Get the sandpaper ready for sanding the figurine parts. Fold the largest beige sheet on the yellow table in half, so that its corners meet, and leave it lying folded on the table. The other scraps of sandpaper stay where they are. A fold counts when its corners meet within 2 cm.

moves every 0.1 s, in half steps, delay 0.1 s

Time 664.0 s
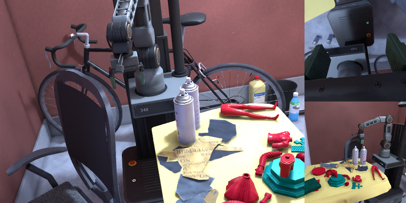C528 R464624524500600501401500489094e477553604

hold
R500496500
R500488500e500488500
R500474500e500472500
R500462500e500460500
R500454500e500458500
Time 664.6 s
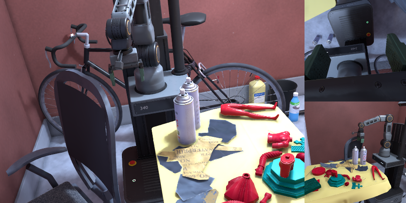C528 R464620524500600501401500489094e477550604

R500448500e500458503
R500452500e500458503
R500456500e500458500
R500458500e500458500
R500458500e500458500
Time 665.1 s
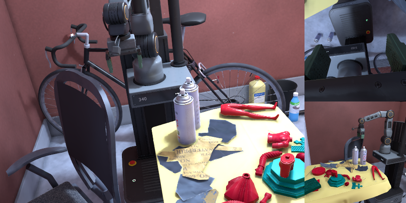C528 R464607524500600501401500489094e477539605

R500458500e500458500
R500460500e500458500
R500460500e500458500
R500458500e500458500
R500458500e500458500
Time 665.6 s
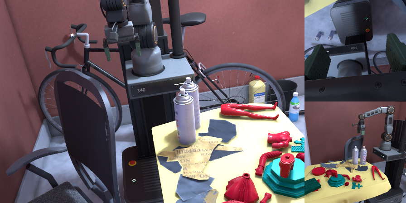C528 R464596524500600501401500489094e477527605

R500460500e500458500
R500460500e500458500
R500462500e500458497
R500470500e498458496
R500484500e500474497
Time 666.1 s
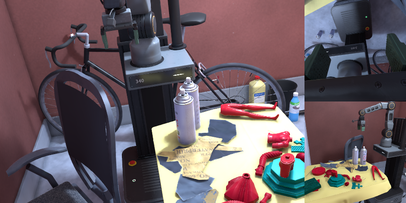C528 R464586524500600501401500489094e477516605

hold
R500500500
hold
hold
R517502478500494500500
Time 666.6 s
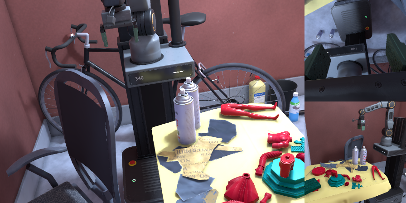C528 R464585524500600501401500489094e477513604

R539508454500486500500
R556514432500478500500
R567516423500474500500
R573518418500472500500
R575520416498472499500
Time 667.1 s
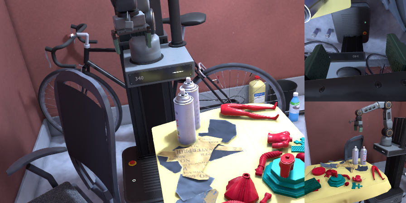C528 R477587510500600501404500472094e477514592

R573524415498470499500
R573528415498470499500
R572534417498468499500
R570538418498468499500
R568546421498466499500
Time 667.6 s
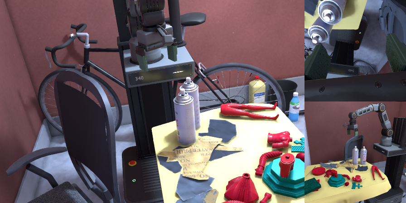C528 R497595487500600501416500446094e483523569

R566556424498464499500
R558568431498464499500
R551578439497464500500
R541588448497462500500
R532598459498462499500
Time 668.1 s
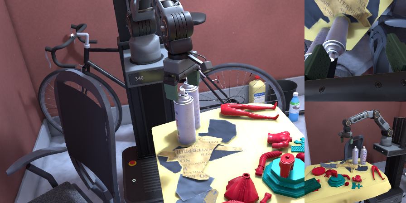C528 R513612469500600501438500422094e491540549

R518606474498464499500
R507610488498466499500
R498602499498472499500
R492588504499478502500
R489570507499482502500
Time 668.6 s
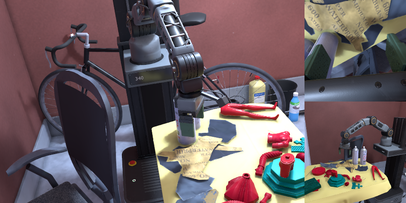C528 R516640464500600500464501407094e495556540

R492552507498488499500
R495528506498494499500
hold
R500498500
hold
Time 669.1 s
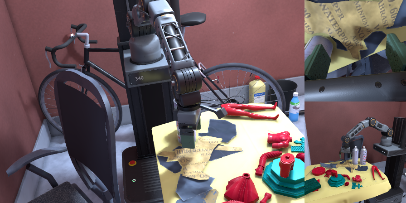C528 R515649466500600500471500404094e495559538

R500502500
R508512506
R517524511
R521542512
R518554512
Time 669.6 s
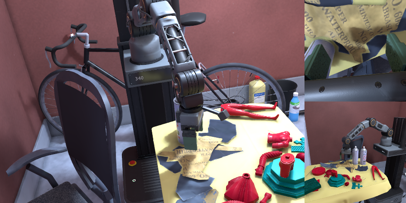C528 R517652467500600499471500404094e496560538

R514562508
R506562505
R503556502
R502548501
R500538500
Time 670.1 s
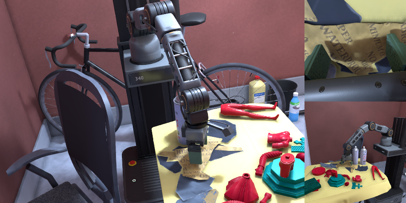C528 R519668469500600500471500404094e499569535

R500528500
R499518502
hold
hold
hold
R499520502
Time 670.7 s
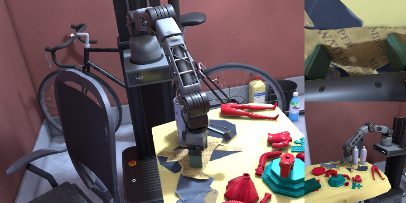C528 R519671469500600500471500404094e499572534

R499522502500500500494
hold
hold
hold
hold
hold
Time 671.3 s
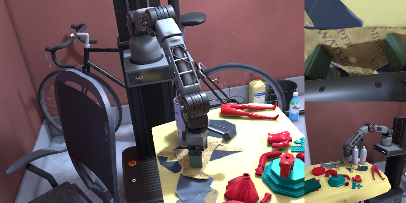C528 R520671469500600501471501404092e499573534

R499522502499500502490
hold
R498522499497500500490
hold
hold
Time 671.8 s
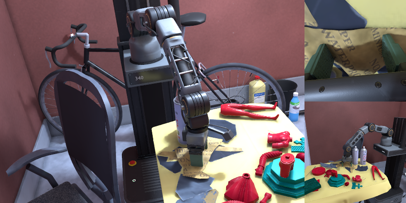C528 R520671469500600501471501404079e499573534

hold
R496522499499500502490
R496520499
R497518500499500502490
R497516500
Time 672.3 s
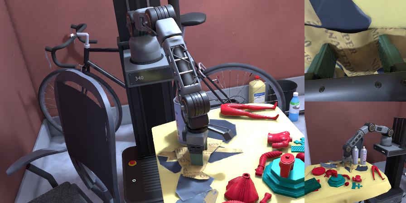C528 R520671469500600501471501404066e499573534

R497514500
R497512500
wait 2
R497504500499500502509
R496496499500500500507
R494486501503502500500
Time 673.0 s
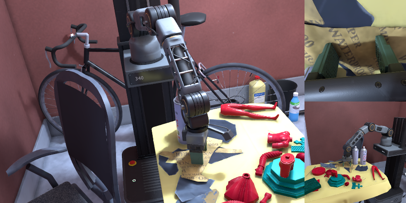C528 R519671469500600500471500404062e499572534

R492476501507504498496
R486474502511504496500
R480478502514504496492
R480486502514506496500
R483492505511504496500
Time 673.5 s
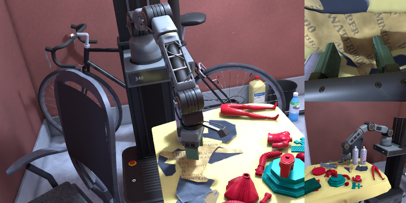C528 R516665469503600509468509406056e496570534

R490496503507502498500
hold
hold
R502502497496506502538
R504502495490512503500
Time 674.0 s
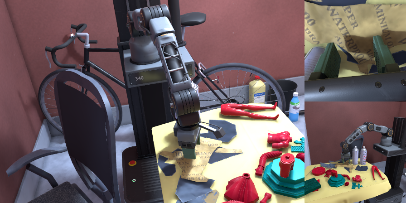C528 R514664469504599512465513407056e495571533

R503504492489508504500
R503506490489502504500
R502510491489500504500
R501512493492500504500
R500514497
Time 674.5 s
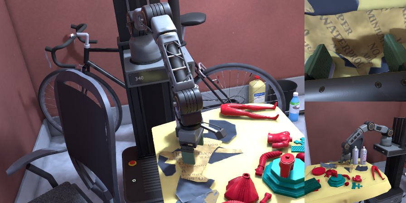C528 R515666467501600503461503408092e496570534

R500516497
R500516500
R500516500
R499518502
R499518502
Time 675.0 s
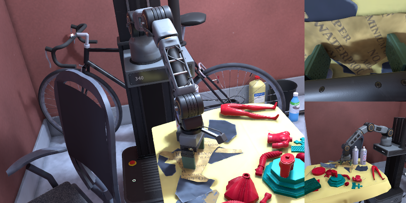C528 R515670467501600502461502408094e496573533

R499518502
R499524502500500500495
R499524502
hold
hold
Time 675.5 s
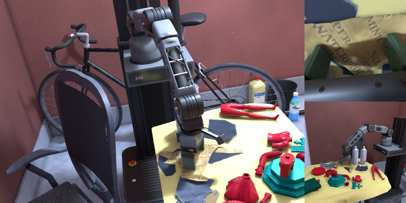C528 R515671467500600501461501408094e497573533

hold
hold
R500524503503500500491
hold
R501524506501500498490
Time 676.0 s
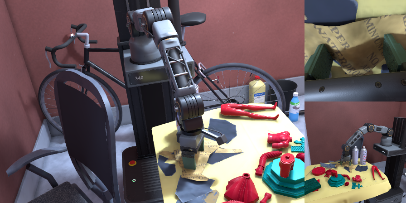C528 R515671466500600501461501408085e497574533

hold
R501526506503500500492
hold
R499526507503500500490
hold
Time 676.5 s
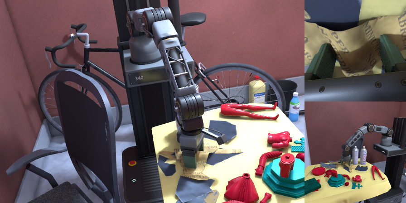C528 R515671467501600501461501408071e497574533

R499526507503500500491
hold
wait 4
R499516504
R498508503503500500504
R498498503
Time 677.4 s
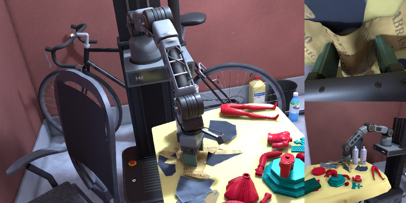C528 R515671467501600501461501408062e497573533

R499486504500500500490
R502474507
R505464509500500500490
R506460512502500501490
R506458512500500500490
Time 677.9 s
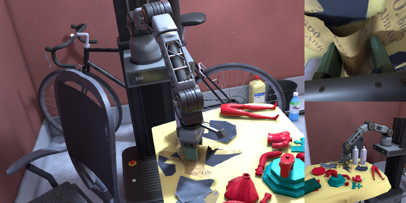C528 R516665468501600501461502408048e497568535

R505456509500500500490
R507456508499500502490
R508458506499500502490
R510458503499500502490
R512460497500500500490
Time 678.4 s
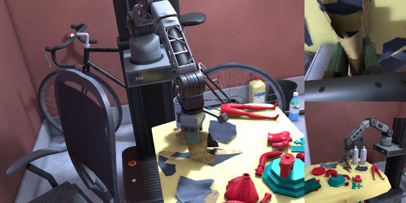C528 R517654471500600500461500408026e497558539

R518462494500500500490
R522464492500500500491
R527466491500500500494
R529474490500500500495
R529480490
